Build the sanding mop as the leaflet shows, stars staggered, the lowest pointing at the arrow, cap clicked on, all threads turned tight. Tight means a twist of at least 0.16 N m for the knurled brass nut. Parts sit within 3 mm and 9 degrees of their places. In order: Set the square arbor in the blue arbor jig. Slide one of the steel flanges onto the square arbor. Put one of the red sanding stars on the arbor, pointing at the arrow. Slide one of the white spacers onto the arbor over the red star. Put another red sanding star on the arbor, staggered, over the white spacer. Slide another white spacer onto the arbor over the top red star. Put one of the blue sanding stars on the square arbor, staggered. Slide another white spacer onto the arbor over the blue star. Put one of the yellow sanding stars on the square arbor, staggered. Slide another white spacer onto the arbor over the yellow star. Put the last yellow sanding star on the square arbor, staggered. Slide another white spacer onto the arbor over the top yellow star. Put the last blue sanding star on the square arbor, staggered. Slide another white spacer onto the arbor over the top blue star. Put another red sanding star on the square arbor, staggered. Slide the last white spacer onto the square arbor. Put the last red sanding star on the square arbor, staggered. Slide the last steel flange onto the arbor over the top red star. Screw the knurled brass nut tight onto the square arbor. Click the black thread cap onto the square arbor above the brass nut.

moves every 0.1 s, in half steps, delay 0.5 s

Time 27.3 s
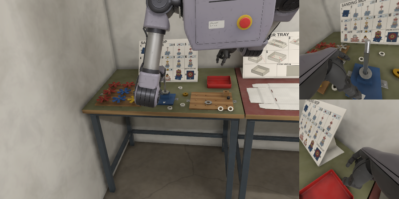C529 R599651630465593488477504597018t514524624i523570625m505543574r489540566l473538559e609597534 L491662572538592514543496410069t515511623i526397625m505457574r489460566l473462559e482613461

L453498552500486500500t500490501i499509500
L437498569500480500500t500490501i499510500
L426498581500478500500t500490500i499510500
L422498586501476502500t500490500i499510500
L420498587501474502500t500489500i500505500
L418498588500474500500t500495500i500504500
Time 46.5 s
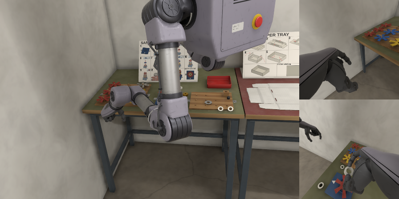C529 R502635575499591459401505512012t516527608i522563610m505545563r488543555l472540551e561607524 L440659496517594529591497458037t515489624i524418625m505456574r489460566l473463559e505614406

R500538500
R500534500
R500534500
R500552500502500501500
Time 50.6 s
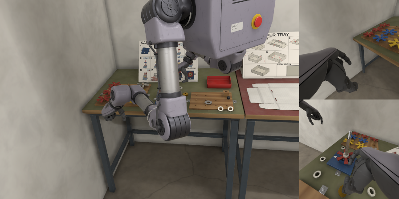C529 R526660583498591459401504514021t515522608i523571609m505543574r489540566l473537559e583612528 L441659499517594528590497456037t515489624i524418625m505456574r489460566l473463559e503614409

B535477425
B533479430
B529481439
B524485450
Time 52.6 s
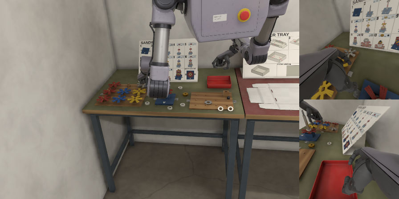C529 R597660621479591465420504559021t515522608i523571609m505543574r489540566l473537559e620612546 L481659588529594517559497419037t515489624i524418625m505456574r489460566l473463559e492613479

L368504534504490497500
L366504535504488497500
L368504534502488498500
L381504530502490498500
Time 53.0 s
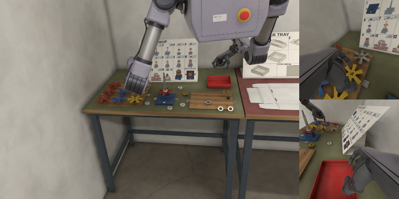C529 R597660621479591465420504559021t515522608i523571609m505543574r489540566l473537559e621612546 L460660594530593519563496422037t515489624i524418625m505456574r489460566l473463559e468606484

L397506528502492500500
L432516519
L463524510500496502500
L488522502500498500500
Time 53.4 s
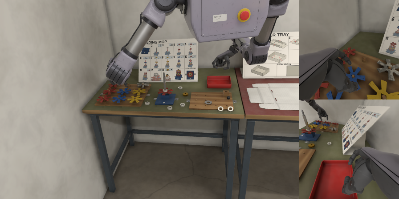C529 R597660621479592465420504559021t515522608i523571609m505543574r489540566l473537559e621612546 L432660601531592523568495427037t515489624i524418625m505456574r489460566l473463559e451597493

hold
hold
hold
L502514502
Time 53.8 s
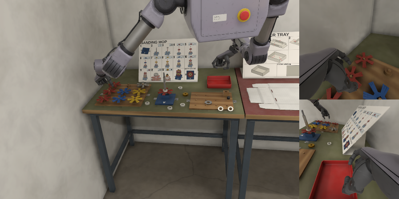C529 R597660621479592465420504559021t515522608i523571609m505543574r489540566l473537559e621612546 L411661607531591526572495430037t515489624i524418625m505456574r489460566l473463559e447595505

L502528500
L502540500
L500540500
L500534500
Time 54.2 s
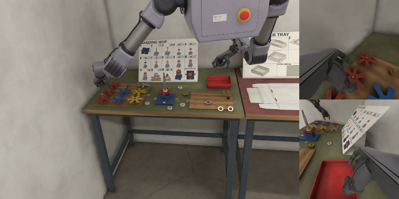C529 R597660621479591465420504559021t515522608i523571609m505543574r489540566l473537559e621612546 L409664607531591527572495431037t515489624i524418625m505456574r489460566l473463559e448596508

L500522500
L500512500
L500504500
hold
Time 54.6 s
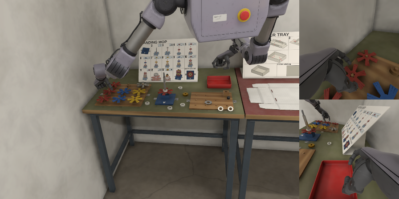C529 R597660621479592465420504559021t515522608i523571609m505543574r489540566l473537559e621612546 L409669607531591526572495431037t515489624i524418625m505456574r489460566l473463559e451598510

hold
hold
hold
Lt500499500i500504500
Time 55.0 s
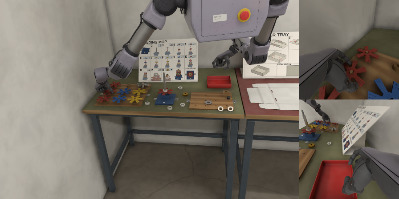C529 R597660621479592465420504559021t515522608i523571609m505543574r489540566l473537559e621612546 L409674608531591527572495431037t515489624i524418625m505456574r489460566l473463559e453600513

Lt500497500i500505500
Li500505500
Lt500497500i500504500
Lt500497500i500504500
Lt500496500i500504500
Lt500496500i500504500
Lt500496500i500504500
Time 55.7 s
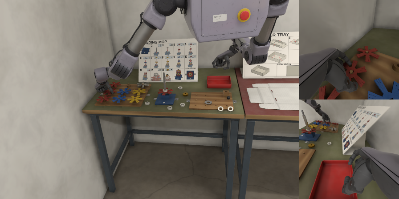C529 R597660621479591465420504559021t515522608i523571609m505543574r489540566l473537559e621612546 L409674608531591526572495431034t515488624i523421625m505456574r489460566l473463559e453600513

Lt500496500i500504500
Lt500495500i500504500
Lt500497500i500502500
Lt501491498i500508498m500500498r500500498l500500498
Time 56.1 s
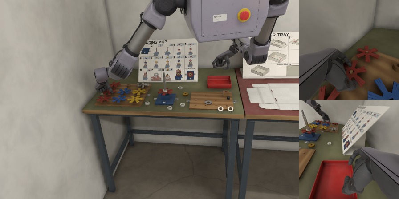C529 R597660621479591465420504559021t515522608i523571609m505543574r489540566l473537559e621612546 L409674608531591526572495431028t515484624i523426625m505456574r489460566l473463559e453600513

Lt501486497i499513496m500500497r500500497
Lt501485497i499514496m500500497l500500497
L500492500t501486497i499514496m500500497r500500497
L500478500m500500497r500500497l500500498
L508466499500506500500t503486497m500500497l500500498
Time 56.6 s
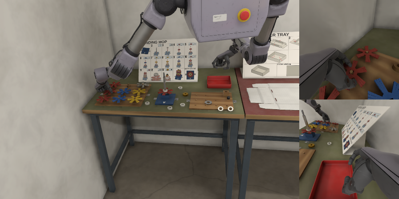C529 R597660621479591465420504559021t515522608i523571609m505543574r489540566l473537559e621612546 L409674608531591527572495431023t515481625i523429626m505456574r489460566l473463559e453600513

L521464495500514500500m500500497r500500497l500500498
L539462488500524500500
L558460481500534500500i499514496m500500497r500499497l500499498
L569458477500544498500
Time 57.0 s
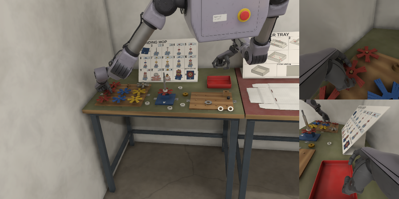C529 R597660621479591465420504559021t515522608i523571609m505543574r489540566l473537559e621612546 L410673608531591527572496431018t514477624i522432625m505456570r489460562l473463556e453600513

L575458476500548498500m500500497l500499498
L579454476500550498500m500499498r500499499
L581454475500550498500
L581454475500550498500m500499499r500499499l500499499
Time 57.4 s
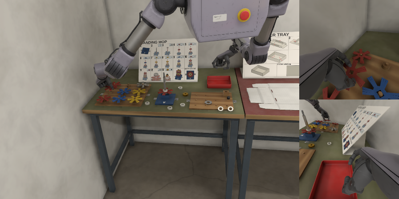C529 R597660621479591465420504559021t515522608i523571609m505543574r489540566l473537559e621612546 L415665606533592523564496423018t514477624i522432625m505456567r489460558l473463554e449596506

L579454476500548498500
L579454476500548498500
L581454475500550498500
L581456475500550498500
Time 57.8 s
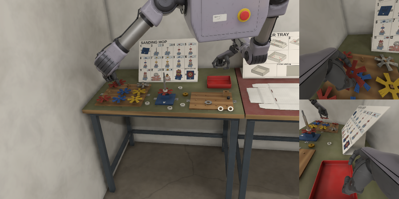C529 R597660621479591465420504559021t515522608i523571609m505543574r489540566l473537559e621612546 L431657600539592510535496407018t514477624i522432625m505455563r488458556l473461552e441588498

L582458477500550498500
L581462475500550498500
L583462475500550498500
L583464477500550498500
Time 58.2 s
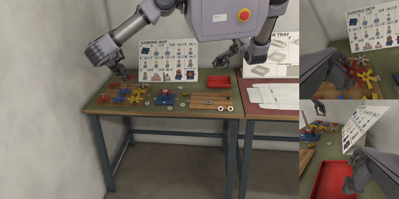C529 R597660621479591465420504559021t515522608i523571609m505543574r489540566l473537559e621612546 L448647595540592497502496400019t514477624i522432625m505455563r488458556l472461551e434576495

L585466477500550498500
L587470476500550498500
L585472475500552500500
L585476475498552500500
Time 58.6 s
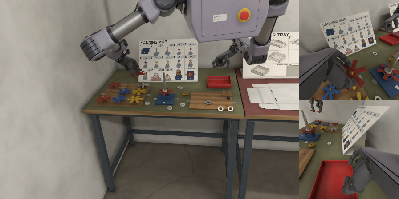C529 R597660621479591465420504559021t515522608i523571609m505543574r489540566l473537559e621612546 L464639589536592483468496405019t514477624i522432625m505455563r488458556l472460551e430570497

L585478475498550500500
L580482480500546498500
L564488484500538498500
L545502489500526500500
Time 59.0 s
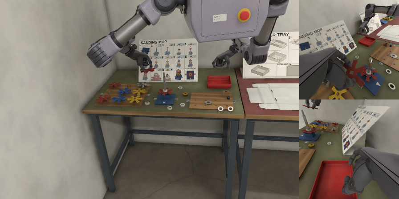C529 R597660621479591465420504559021t515522608i523571609m505543574r489540566l473537559e621612546 L481633583529592472437496422019t514477624i522432625m505455563r488458556l472460551e435579499

L525520492498516500500
L514524496498508500500
hold
L500504500
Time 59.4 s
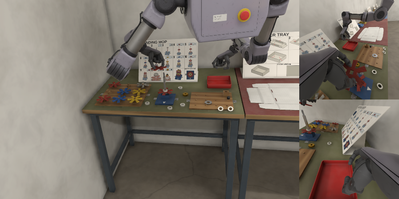C529 R597660621479592465420504559021t515522608i523571609m505543574r489540566l473537559e620612546 L497629578518592464415496447019t514477624i522432625m505455563r488458556l472460551e451598505

hold
L500500500
L502502500507500503500
L502508500517498505500
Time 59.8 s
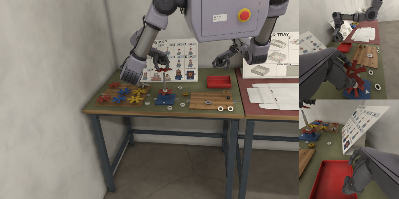C529 R597660621479592465420504559021t515522608i523571609m505543574r489540566l473537559e620612546 L502632576514591462410496456019t514477624i522432625m505455563r488458556l472460551e464607509

L504516499519498505500
L502524500511498504500
L502532500
L502540500
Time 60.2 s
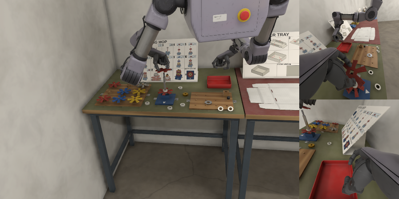C529 R597660621479591465420504559021t515522608i523571609m505543574r489540566l473537559e621612546 L502632577514591462410495456019t514477624i522432625m505455563r488458556l472460551e464608509

L500536500
L500528500
L500518500
L500514500
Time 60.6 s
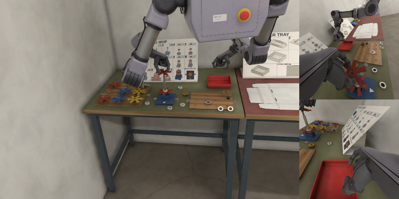C529 R597660621479591465420504559021t515522608i523571609m505543574r489540566l473537559e621612546 L502636577511595471411496454019t514477624i522432625m505455563r488458556l472460551e466609504

L500510500
L500506500
hold
hold
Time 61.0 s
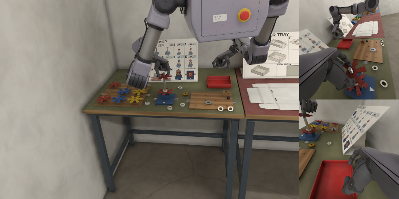C529 R597660621479591465420504559021t515522608i523571609m505543574r489540566l473537559e621612546 L502643577511595471411496454019t514477624i522432625m505455563r488458556l472460551e471611503

hold
L500532500
L500564500498500498500
L500582500496500499500
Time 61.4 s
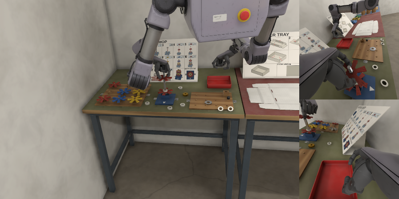C529 R597660621479591465420504559021t515522608i523571609m505543574r489540566l473537559e621612546 L502645577511595471411496454019t514477624i522432625m505455563r488458556l472460551e473612503

L500576502496500499500
L498554500
L500530500
L500512500t504485497i499514497r500499500l500499500
hold
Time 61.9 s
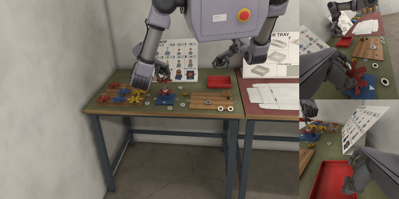C529 R597660621479591465420504559021t515522608i523571609m505543574r489540566l473537559e620612546 L502651577512595470411496454019t514477624i522432625m505455563r488458556l472460551e476613503

hold
Lt502484497i499515496
Lt501488498i499512497
Lt501496499i500504499
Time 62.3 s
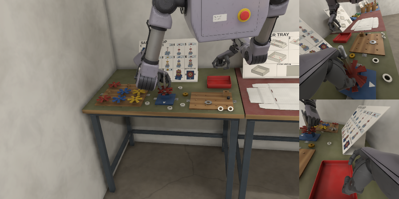C529 R597660621479592465420504559021t515522608i523571609m505543574r489540566l473537559e621612546 L502663577512594468411496454019t515477624i522432625m505455563r488458556l472460551e481615504

L500498500t501500500i500499500
Lt501501500
hold
L500498500t500501500i500499500
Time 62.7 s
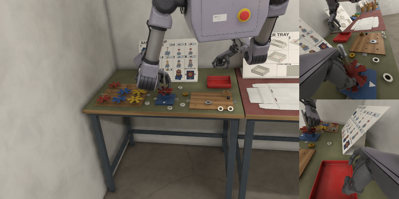C529 R597660621479591465420504559021t515522608i523571609m505543574r489540566l473537559e621612546 L502663577512594468411496454019t516477624i522432625m505455563r488457556l472460551e482615504

Lt500503500i500497500
L498488502t500507500i501491500m500501503r500501503l500501502
L497480509t500512500i501487500m500502507r500503506l500501504
L491474532t500511500i501489500m500502507r500503507l500501504
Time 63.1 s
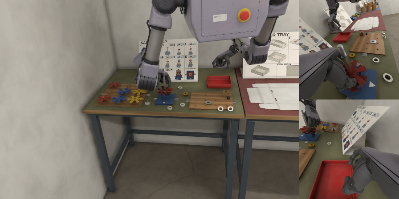C529 R597660621479591465420504559021t515522608i523571609m505543574r489540566l473537559e621612546 L502663577512594468411496454021t515479624i522430626m505455563r488457556l472460551e482615504

L484474553t500504500i501496500m500501507r500502506l500501505
L481476558t500499500m500500505r500500504
L483482547i500502500l500501503
L491490524r500500502l500501502
hold
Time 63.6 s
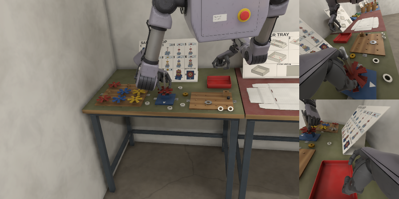C529 R597660621479591465420504559021t515522608i523571609m505543574r489540566l473537559e621612546 L502661578512594468411496454031t515486624i523422626m505456566r488458559l472460553e481615504

L500500500
hold
hold
Lt499502501i500496501
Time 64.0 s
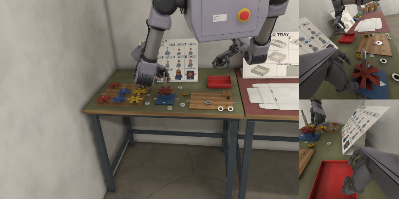C529 R597660621479592465420504559021t515522608i523571609m505543574r489540566l473537559e621612546 L499656588512594468411496454037t515489624i524418626m505457573r489460565l473462558e479614515

Lt500509501i501489501
Lt500517500i502483500m500500501
Lt500520498i501484499
Li501488498
hold
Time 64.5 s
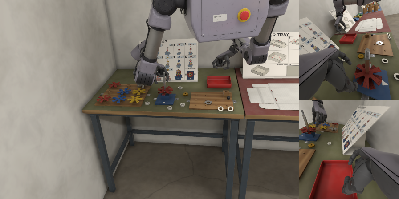C529 R597660621479591465420504559021t515522608i523571609m505543574r489540566l473537559e621612546 L498656589512594468411496454036t515489624i524419626m505457574r489460566l473462559e479614516

hold
hold
L490500489500492500500t501499500i500502500
L478500477500482500500t500496501i499505501
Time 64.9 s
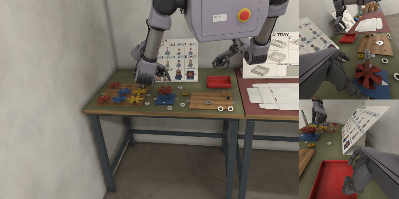C529 R597660621479591465420504559021t515522608i523571609m505543574r489540566l473537559e621612546 L498656589512594468411496454065t515508624i525399626m505457574r489460566l473462559e479614516

L459502460498466500500t500493501i499508501
L449502445498454498500t500490501i499509500
L446502436498446498500t500489500i499510499
L449500431500442498500t500489496i499510494
L457500434499442496500t500489491i499510490
